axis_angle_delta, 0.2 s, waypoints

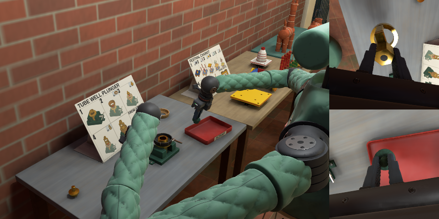R 622 -401 109, 29 -9 -95, -27 -96 1, 15. L 629 225 242, 31 -1 -95, 83 -48 28, 29. Camera 80 1105 1008, 38 -79 -48, -89 -45 2

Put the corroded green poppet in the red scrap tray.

right position: -0.9 -3.4 -1.8; rotation: 0.02 0.02 -1.00 3.5; gripper: 0.0
left position: 0.0 0.0 0.1; rotation: 0.15 -0.97 0.17 0.1; gripper: 0.0
